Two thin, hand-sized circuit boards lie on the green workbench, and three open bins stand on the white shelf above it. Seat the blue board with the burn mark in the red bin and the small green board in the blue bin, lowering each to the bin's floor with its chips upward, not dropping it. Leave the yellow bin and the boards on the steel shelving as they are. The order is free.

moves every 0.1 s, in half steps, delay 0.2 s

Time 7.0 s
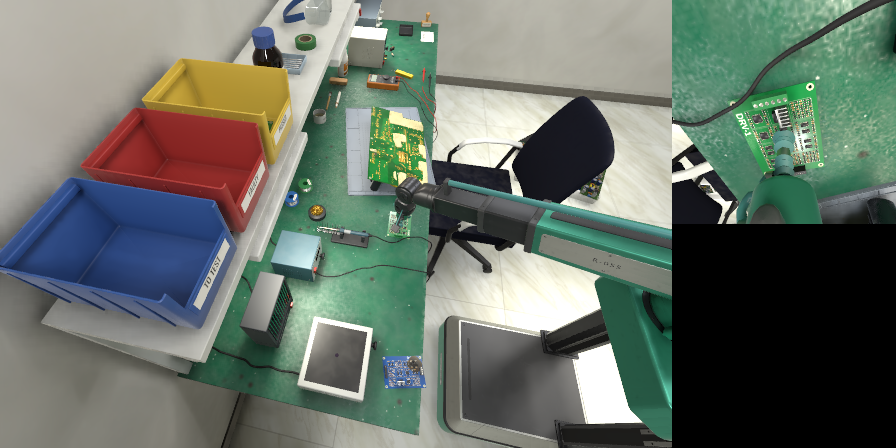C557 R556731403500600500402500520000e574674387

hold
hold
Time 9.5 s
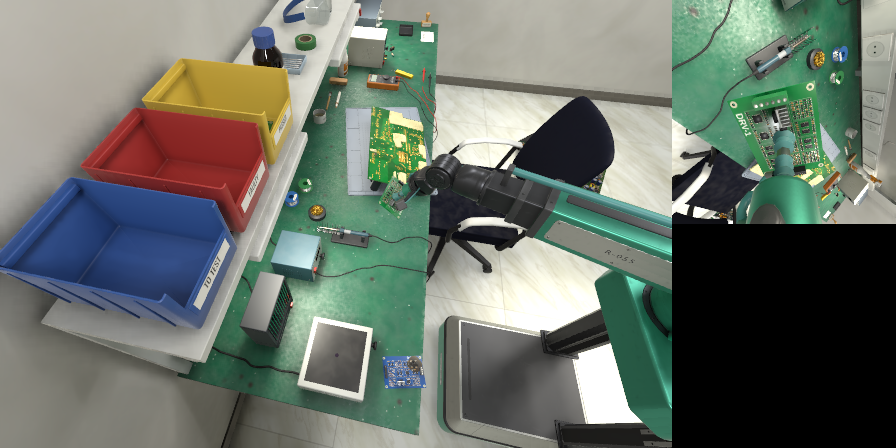C557 R542673388452582532426443537000e586631357

R463434438491514533500
R462430430486514527500
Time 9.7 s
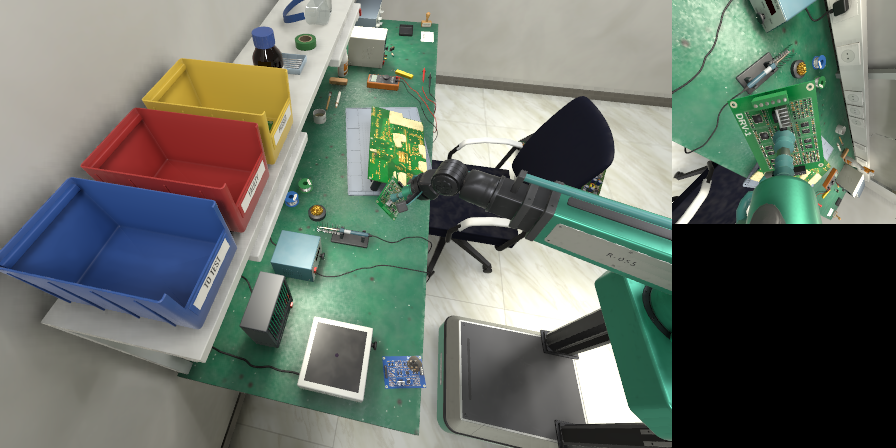C557 R539666382444575534436434540000e587628351

R461428428481512520500
R462430430476510516500
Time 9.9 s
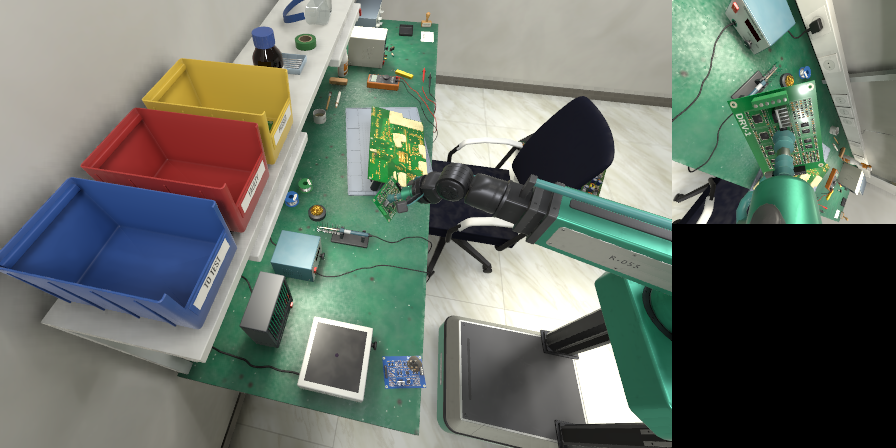C557 R535659375437570534447429546000e586623345

R461430428473510513500
R461430428473512513500
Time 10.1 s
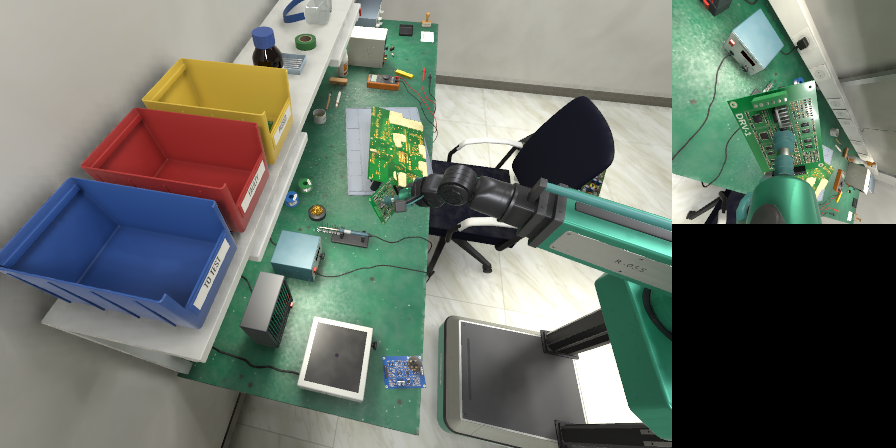C557 R531651367434568532454430554000e584618340

R459430429475512512500
R459430429475510512500
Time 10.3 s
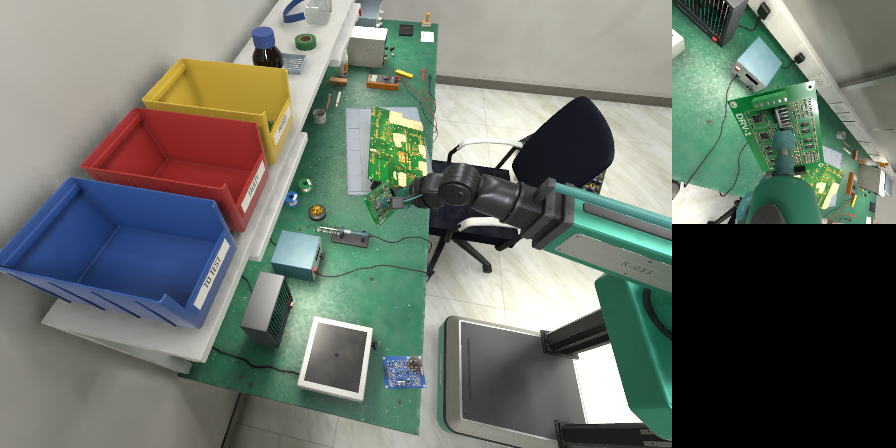C557 R526643359432568528459434563000e581611335

R459430429475510512500
R457430430473512513500
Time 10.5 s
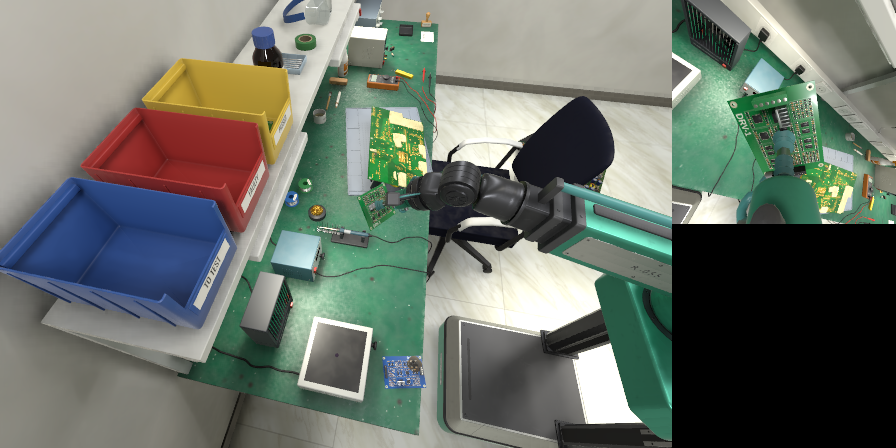C557 R522636351430567525465438570000e578605330

R457430430473512513500
R455428430473510513500
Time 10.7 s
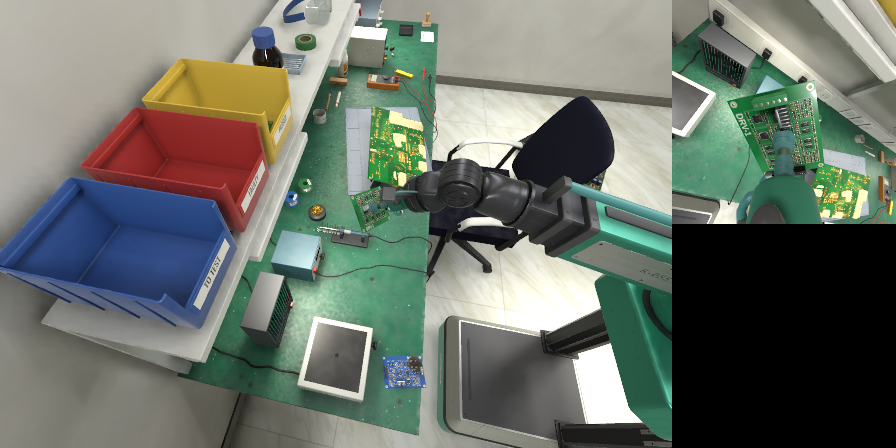C557 R518628344428566521471444577000e575600325

R455428430473510513500
R453430434475510512500
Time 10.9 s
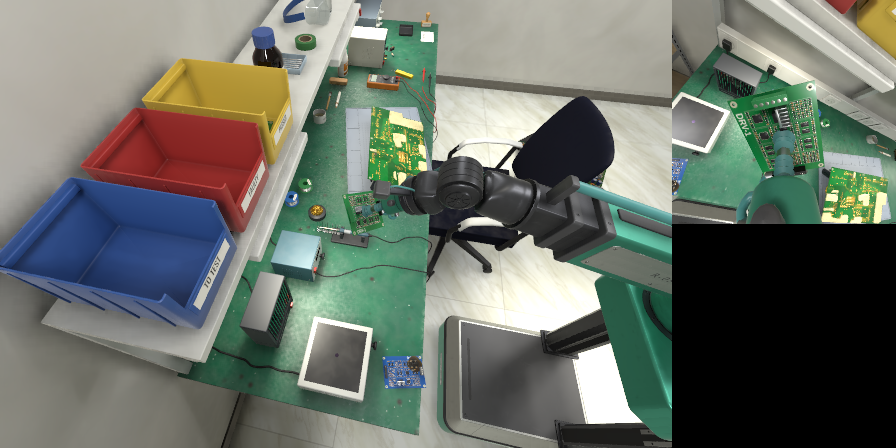C557 R513620336426565518477451584000e571594320

R451428435473510513500
R450426437473510513500
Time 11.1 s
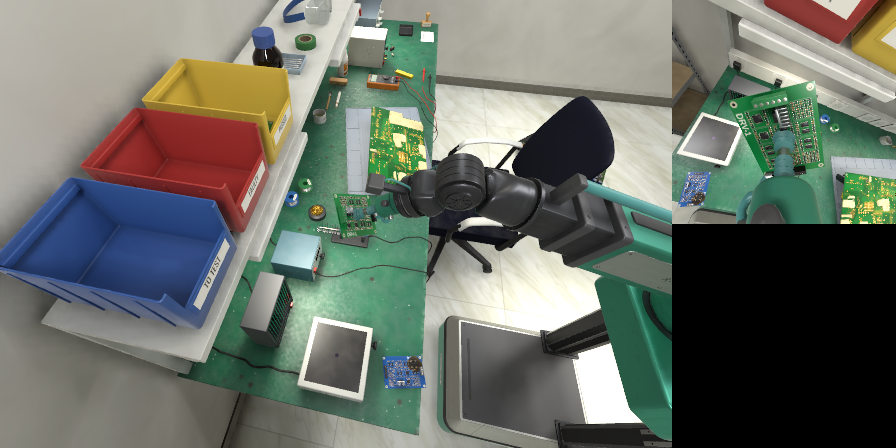C557 R508613328424563515483458589000e567588316

R448424438472510511500
R445426442473510509500
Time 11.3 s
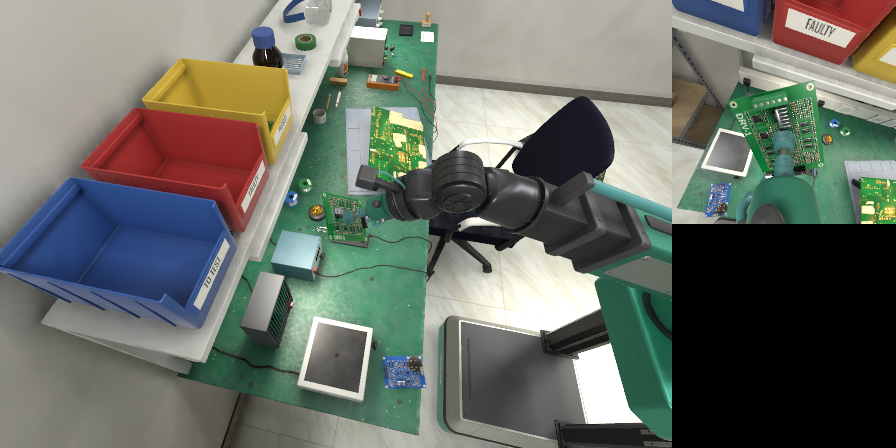C557 R503605321421561512488467594000e563582311

R439426443472510507500
R436428449474510501500
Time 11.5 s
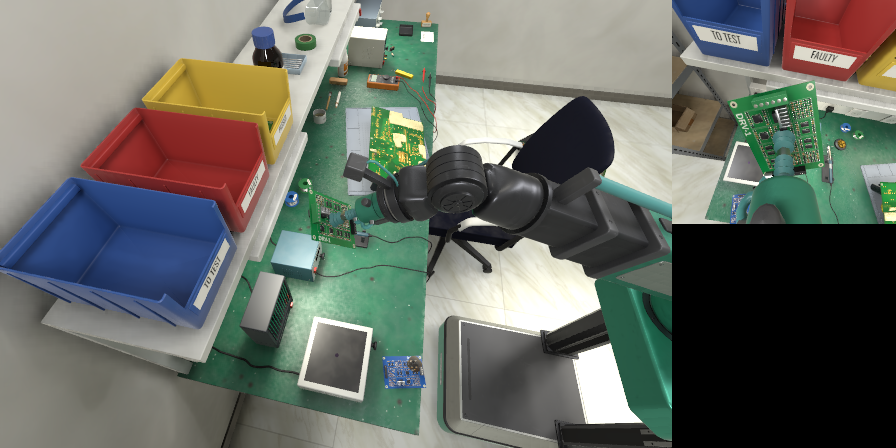C557 R497597315420559509493476597000e558575307

R433432452474510497500
R428436457475512490500
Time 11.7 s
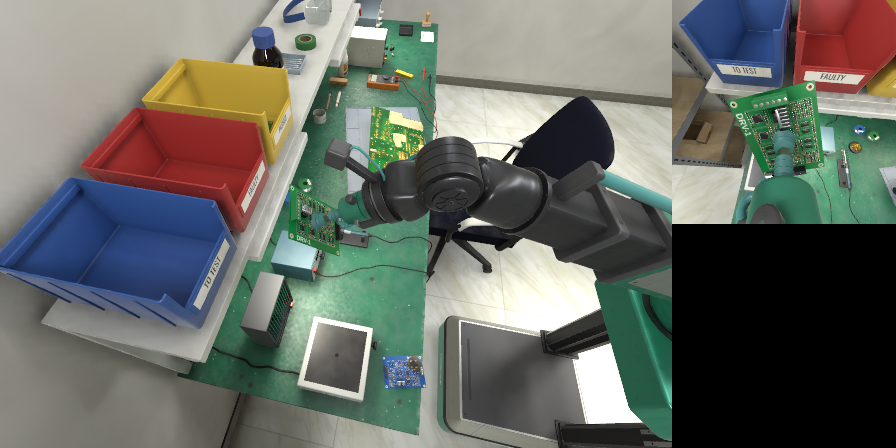C557 R491589309419558506497486599000e551568304

R425442463477512480500
R424452472480512472500
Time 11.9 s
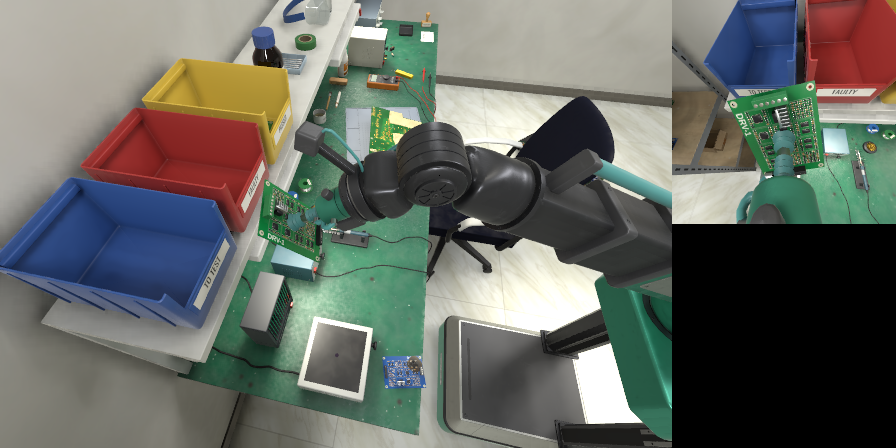C557 R483582304420560503501496600000e542561301

R426466480485510469500
R422476484488510466500
